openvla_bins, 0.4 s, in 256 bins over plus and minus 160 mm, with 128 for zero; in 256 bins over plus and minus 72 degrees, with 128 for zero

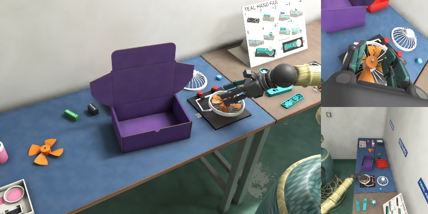R 272 -52 1281, -74 26 62, 37 -61 70, 51. Camera 905, 4 -75 -66

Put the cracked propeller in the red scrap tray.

126 129 129 128 128 128 115
